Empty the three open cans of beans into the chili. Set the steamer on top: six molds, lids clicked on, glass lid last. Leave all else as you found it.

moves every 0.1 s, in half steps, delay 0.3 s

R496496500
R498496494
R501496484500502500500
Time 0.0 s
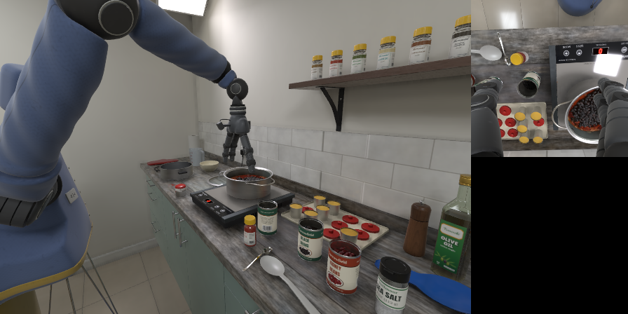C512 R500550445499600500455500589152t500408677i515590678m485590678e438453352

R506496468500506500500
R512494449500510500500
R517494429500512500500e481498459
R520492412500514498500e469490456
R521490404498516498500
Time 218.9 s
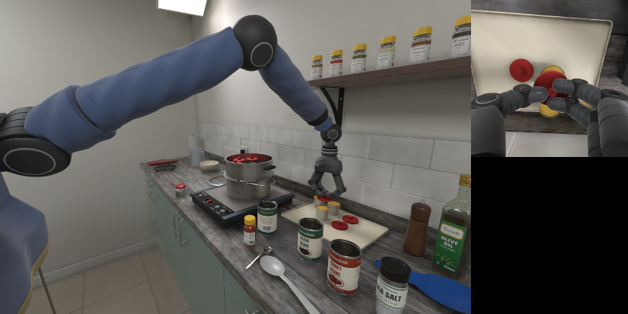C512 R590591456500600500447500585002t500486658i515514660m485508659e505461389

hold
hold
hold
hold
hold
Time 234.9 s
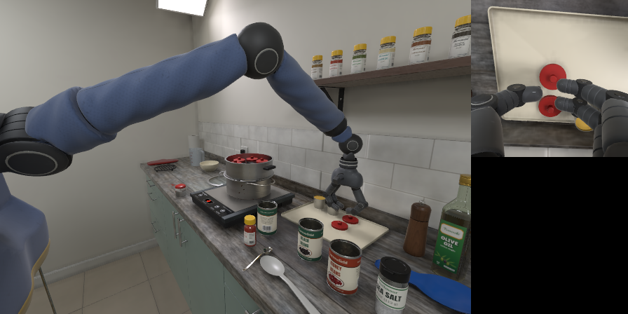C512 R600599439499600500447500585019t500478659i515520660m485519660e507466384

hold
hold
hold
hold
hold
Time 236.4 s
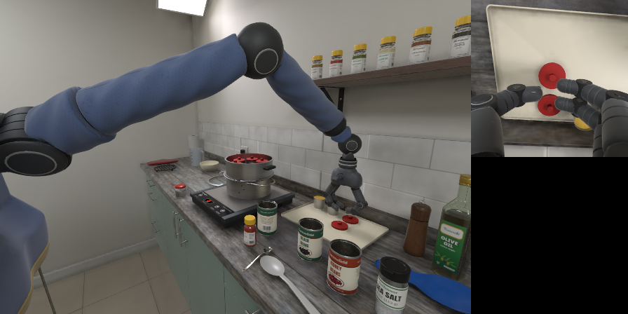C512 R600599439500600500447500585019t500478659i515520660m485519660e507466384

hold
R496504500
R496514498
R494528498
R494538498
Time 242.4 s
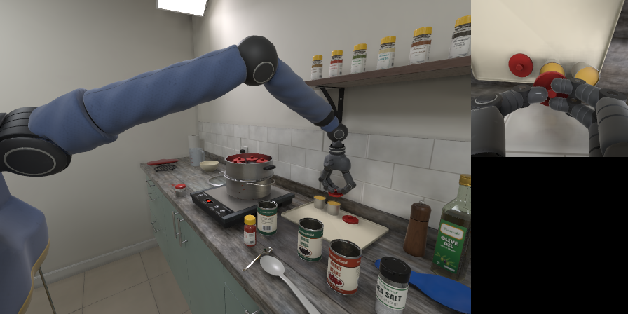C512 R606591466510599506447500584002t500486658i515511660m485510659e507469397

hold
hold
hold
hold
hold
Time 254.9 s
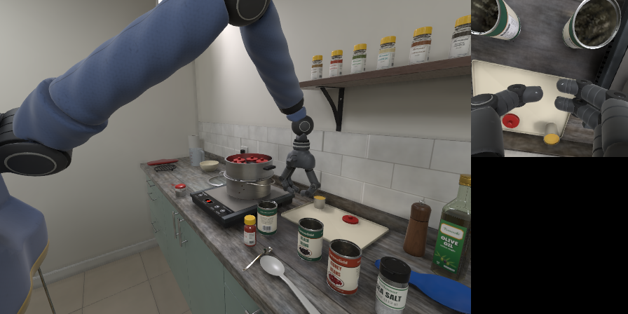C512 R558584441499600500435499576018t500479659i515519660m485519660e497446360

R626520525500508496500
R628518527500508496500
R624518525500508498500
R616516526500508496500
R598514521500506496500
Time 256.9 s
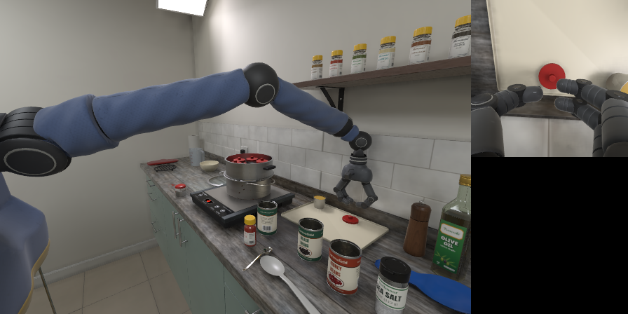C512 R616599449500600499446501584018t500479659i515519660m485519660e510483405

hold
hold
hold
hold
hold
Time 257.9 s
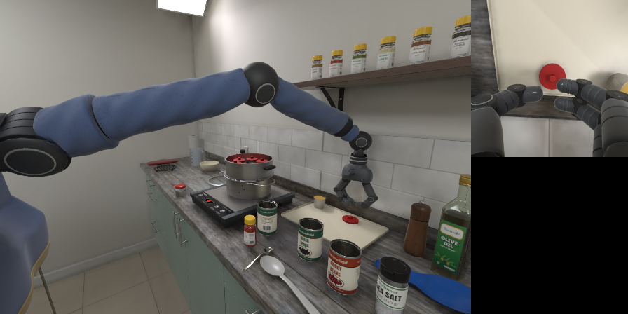C512 R616599449500600500446501584018t500479659i515519660m485519660e510483405

hold
R496506498
R494516498
R494530500
R496538500500502500500
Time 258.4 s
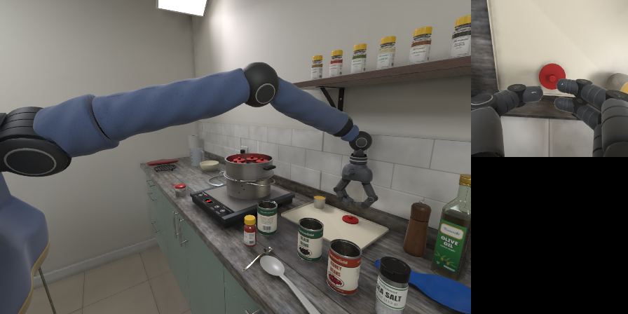C512 R616599449500600500446501584018t500479659i515519660m485519660e510483405

R496544498
R494544500
R494534498
R496522498
R496510498
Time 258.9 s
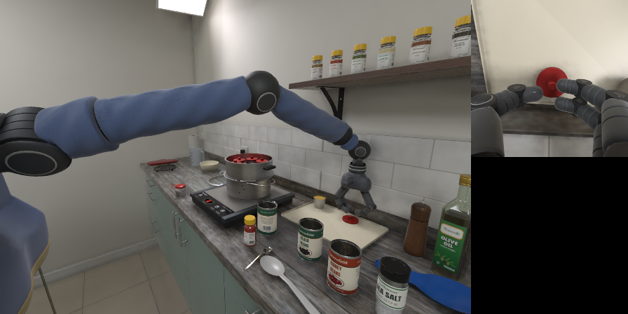C512 R616609449500600500447500585018t500479659i515519660m485519660e511488405

R496504498
hold
hold
R496498498
hold
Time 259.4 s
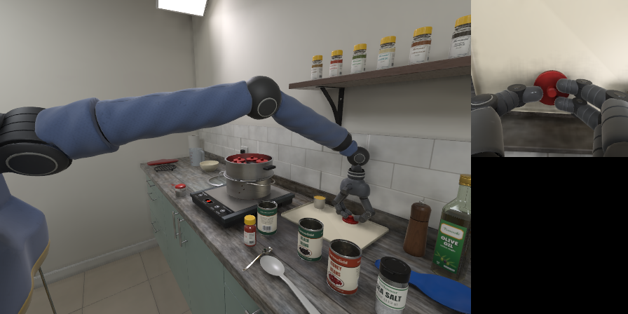C512 R616614450500600500447500585018t500479659i515519660m485519660e512491405

hold
hold
hold
R496498498
hold
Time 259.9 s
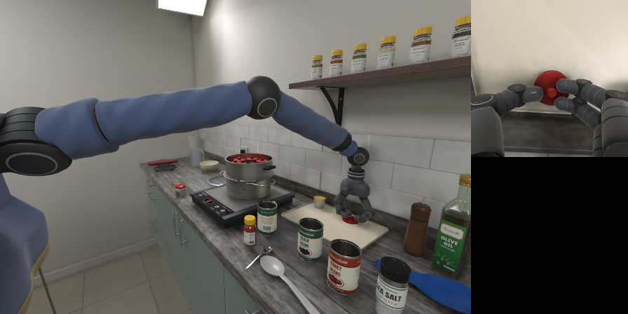C512 R616614450500600500447500585018t500479659i515519660m485519660e512491405

hold
hold
Rm500501500
hold
Rt500502500i500498500m500498500
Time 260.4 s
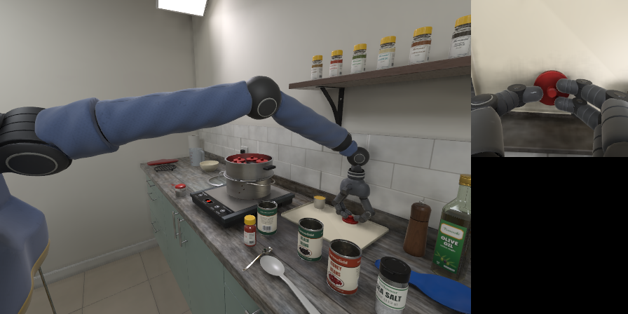C512 R616614450500600500447500585018t500479659i515519660m485519660e512491405

Rt500505500i500495500m500495500
hold
Rt500504500i500495500m500495500
Rt500503500i500495500m500495500
Rt500503500i500495500m500495500
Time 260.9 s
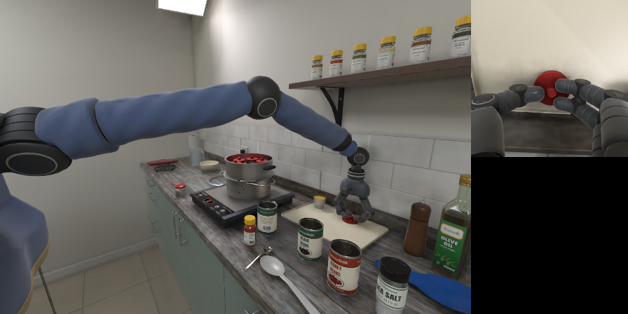C512 R616614450500600500447500585012t500482659i515517660m485517660e512491405

Rt500498500i500500499m500495500
Ri500501500m500495500
Rt500502499i500498499m500500499
Rt500505498i500496498m500500498
Rt500504499i500496499m500500499
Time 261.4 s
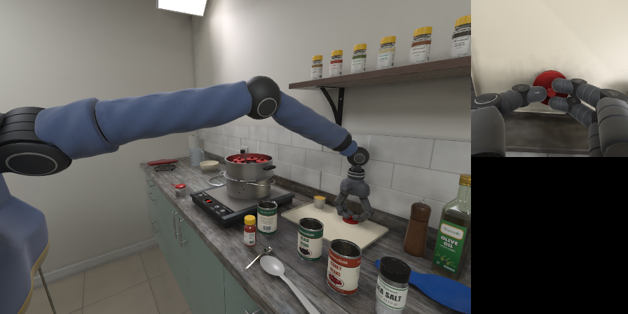C512 R615614450500600500447500585005t500484659i515513660m485510660e512491405

R496498498t500503499
hold
hold
Ri500496499m500498500
R496496498
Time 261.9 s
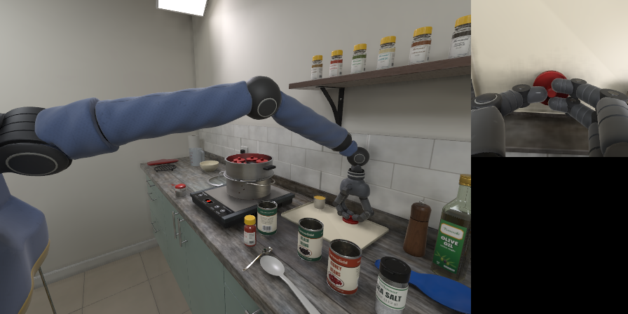C512 R615614450500600500447500585003t500485658i515512660m485509659e512491405

R496490498
R496478498502500498500t500503498i500496498m500499499
R496462496504500496500t500504498m500499499
R496444494507500489500i500495498
R494432496511500483500
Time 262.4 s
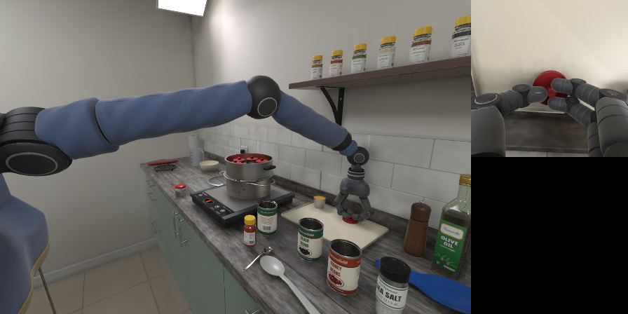C512 R615613450500600500447500585002t500485659i515512661m485508660e511491405

R488432505515500481500
R481444519515500479500
R471458544511500483500t500504498i500495497
R461468567507500489500
R452480586506500496500
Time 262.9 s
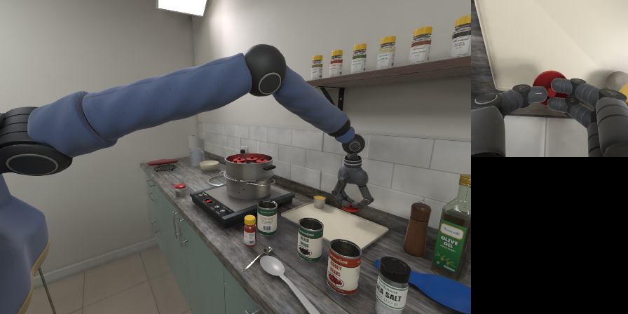C512 R614598451513599508446500584002t500485658i515512661m485508659e511476388

R445484596
R446488592m500499500
R452490582500500500500
R464490559
R475492540
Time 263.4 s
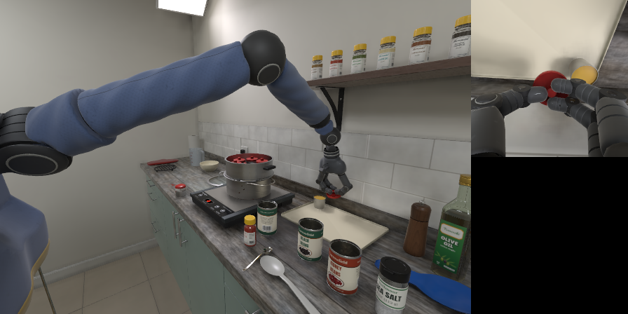C512 R603592471520597513447500585002t500485658i515512660m485508659e509470384

R485496519
hold
hold
hold
hold
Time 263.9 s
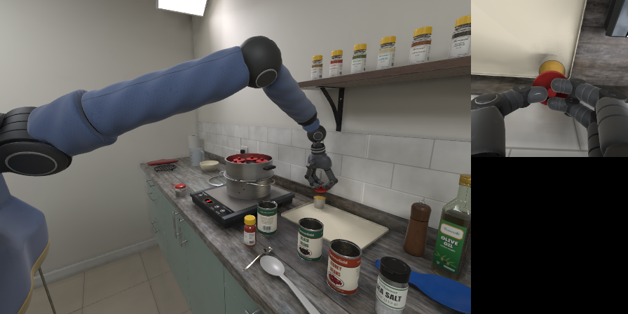C512 R597592483520597513447500585001t500485658i515512660m485508659e509471391

hold
R500494498
hold
hold
hold
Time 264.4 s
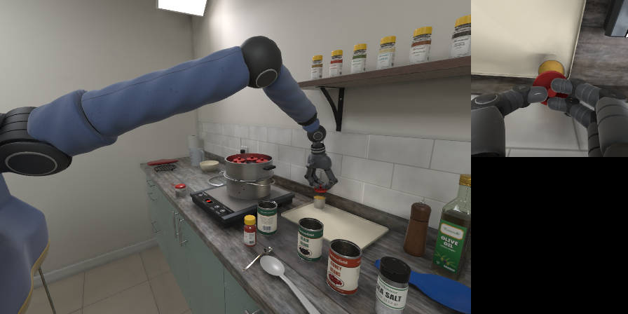C512 R597592483520597513447500585001t500485658i515512660m485508659e509471391

hold
hold
hold
hold
hold
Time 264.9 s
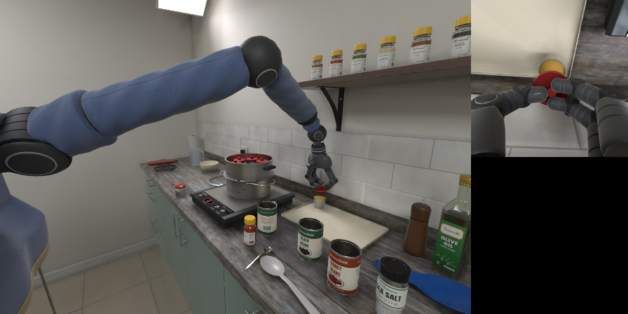C512 R597591483520597513447500585001t500485658i515512660m485508659e509471391

hold
hold
hold
hold
hold
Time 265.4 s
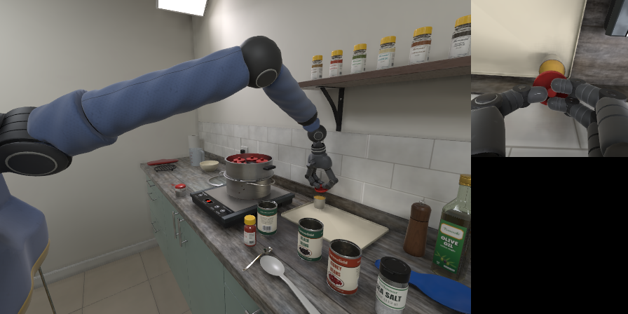C512 R597591483520597513447500585001t500485658i515512660m485508659e509471391

hold
Ri500494496
hold
hold
hold
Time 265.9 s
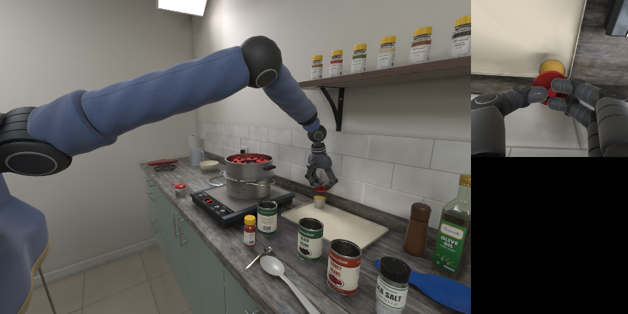C512 R597591483520597513447500585001t500485658i515512660m485508659e509471391

hold
hold
hold
R496500500498500502500
R496506500494500506500
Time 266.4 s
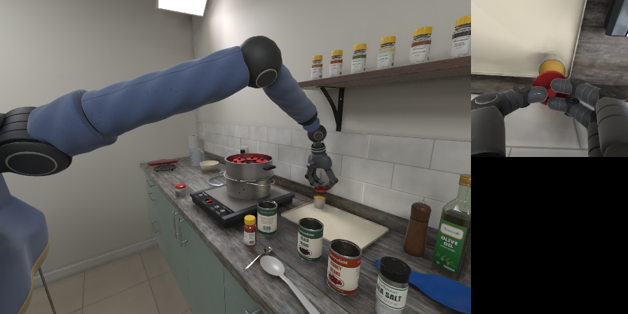C512 R597591483520597513447500585001t500485658i515511660m485508659e509471391

R496516500491500515500
R496522498487500519500
R496526500487500521500
R496524500487500519500e495572603
R494522498491500513500e498572584
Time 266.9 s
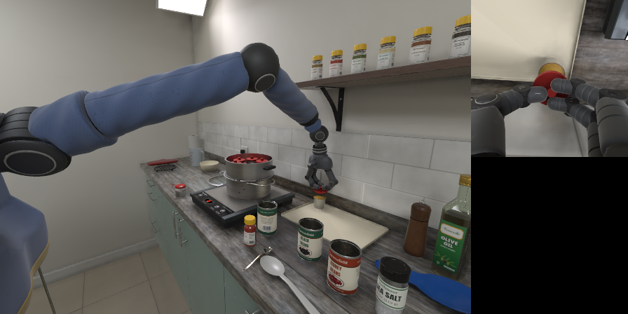C512 R596594483513599508447500585001t500485658i515511660m485508659e508473397

R494522498495500508500m500500501e496558560
R496520496
R496518496498500500500
R496522498
R496528498
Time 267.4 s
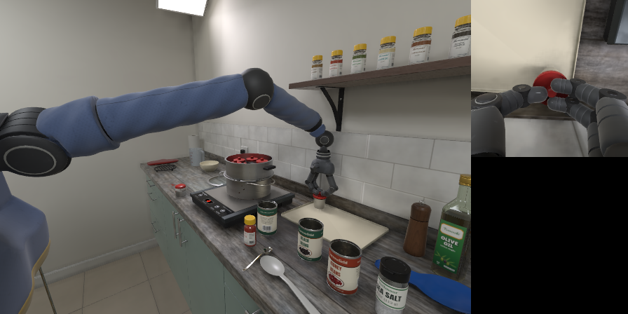C512 R596601483500600501447499585001t500485658i515511660m485508660e508484413

R498524500i500497500m500499499
R498526500
R498528500
R496526500
R496520502
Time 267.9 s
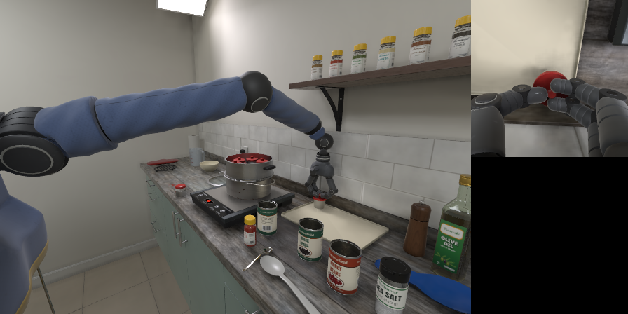C512 R596604483500600500447500585001t500486657i515510658m485508658e508487415

R496514502
R496504500
R496490500
R496468500502500496500
R494444498505500492500
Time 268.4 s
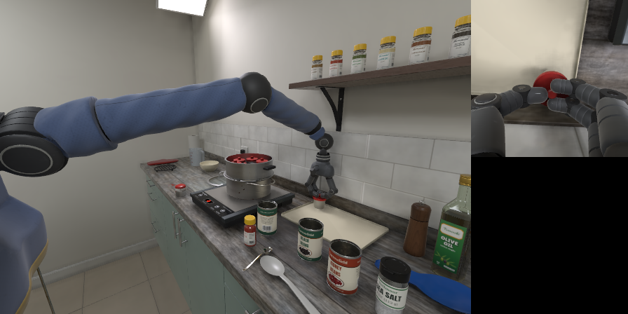C512 R596604483500600500447500585001t500486657i515511658m485508658e508488416

R494428494507500489500
R493430492509500489500
R496448494507500489500
R498466496506500494500
R498484500
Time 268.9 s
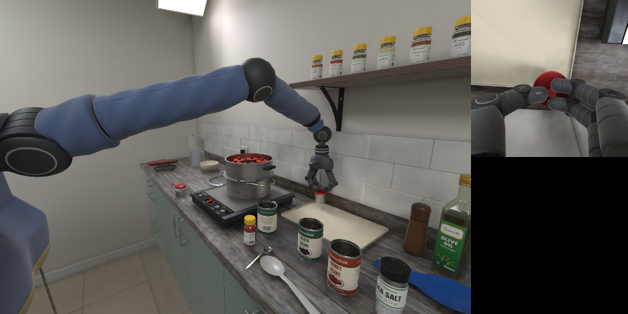C512 R596593483506600503447501585001t500486658i515511660m485509660e508479408

hold
hold
R496496498500500498500
hold
hold
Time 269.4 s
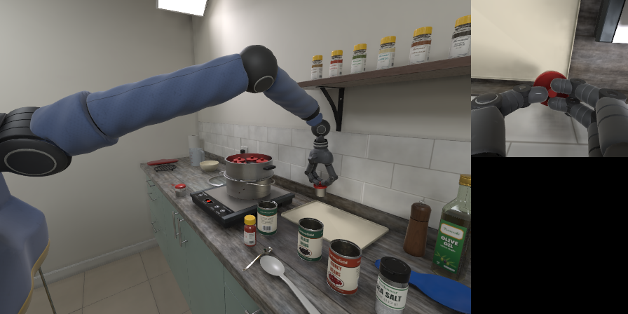C512 R596588483510599506447500585001t500486658i515511660m485509660e508473401

hold
hold
R498496498
hold
hold
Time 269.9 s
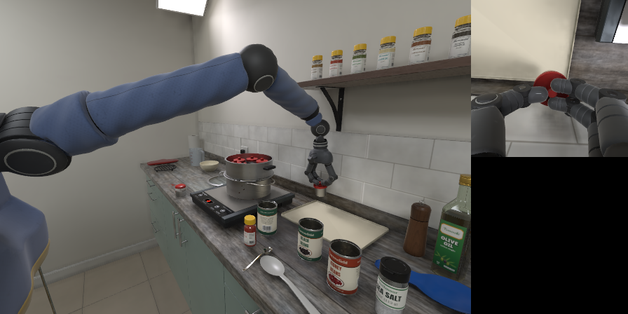C512 R596588483511599506447500585001t500486658i515511660m485509660e508473400

hold
hold
hold
hold
hold
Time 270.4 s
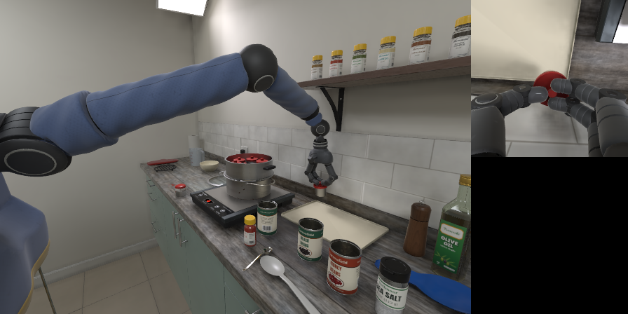C512 R596588483511599506447500585001t500486658i515511660m485509660e508473400

R487496491500502500500
R477496482500506502500
R460494467500510504500
R445494454498514504500
R426496443498520506500
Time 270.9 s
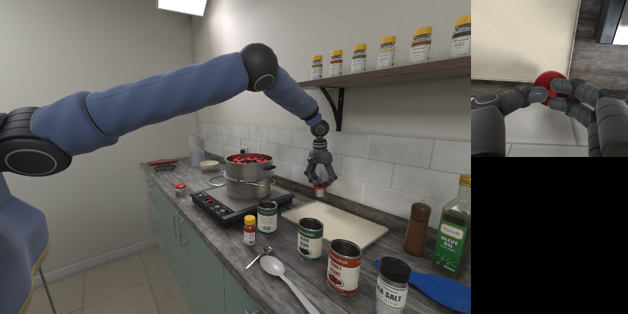C512 R594588482510599506448500585001t500486658i515511660m485509660e508472399

R417496436498522506500
R413496430497524508500
R411496430497524510500
R411496432497524510500
R413494434497524508500
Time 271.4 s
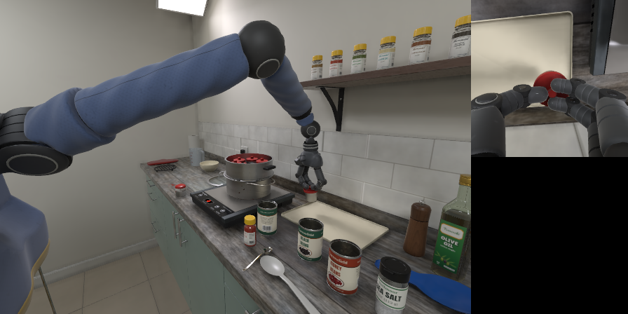C512 R577588468508600504462500593001t500486658i515511660m485509660e508467381

R422480445497522508500
R435464458499522508500
R450440475498524506500
R463420493498524504500
R474402506498524502500
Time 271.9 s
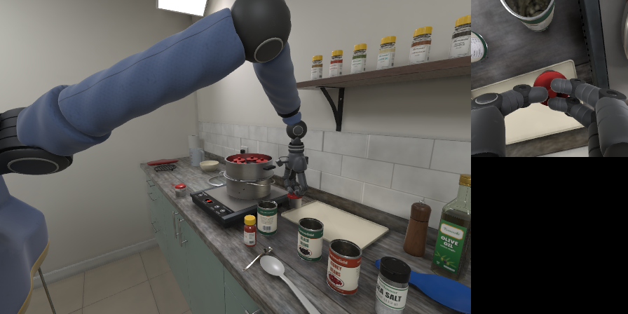C512 R555585452502600501483500598001t500486658i515511660m485509660e505462360

R483392515498524502500
R485388517498524502500
R485390519500524502500
R480402527500524502500
R475416538500522502500
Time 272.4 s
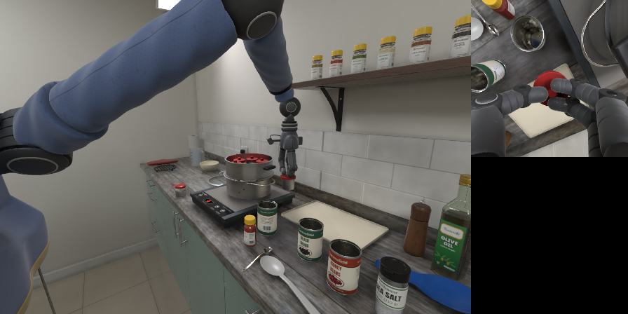C512 R548562451501600500505500600001t500486658i515511660m485509660e500454353

R466440553498522500500e488466557
R458462563498522500500e486466563
R449478574500522500500e485464573
R446490582500522500500e491476575
R442500584500520500500e488476581
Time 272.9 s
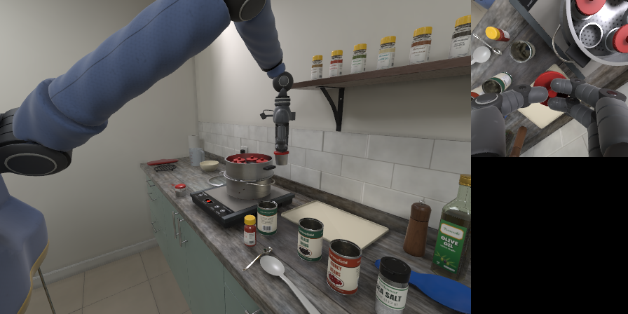C512 R542542461500600500526500597001t500486658i515511660m485509660e496444359

R446510584502520502500e478468584
R455522569502518502500e485480571
R465536551502514500500e508514550
R478552530e524538530
R491562513502504500500e527544518
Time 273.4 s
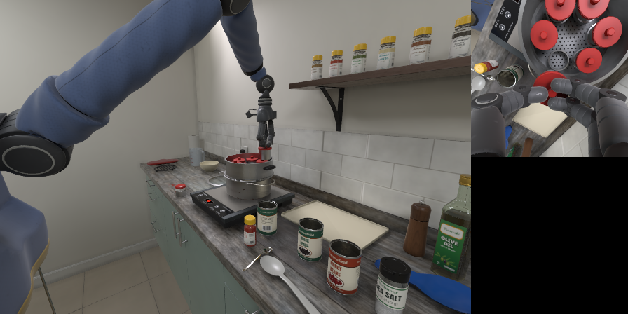C512 R528542483500600499544501590001t500486658i515511660m485509660e490434378

R496558500e525540510
R496548498502500500500e523534508
R496534496e517526509
R498524496e513520509
R498516498
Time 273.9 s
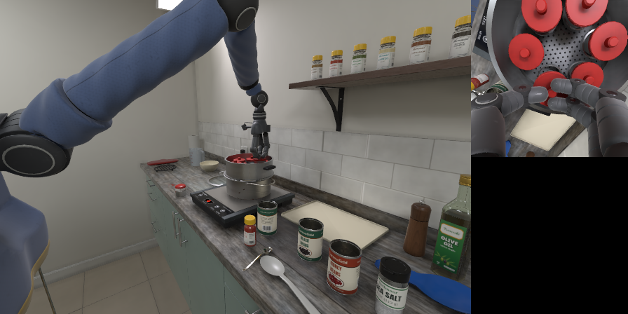C512 R524557489500600499549500587001t500486658i515511660m485509660e494439385

R498508498
hold
hold
R500498498
hold
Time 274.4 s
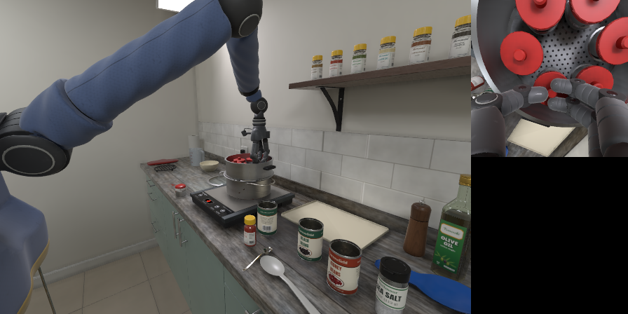C512 R524563489500600500549500587001t500486658i515511660m485509660e496443386

hold
hold
R498498498m500498499
Rt500499499i500501499m500503499
Rt500492501i500509500m500511500
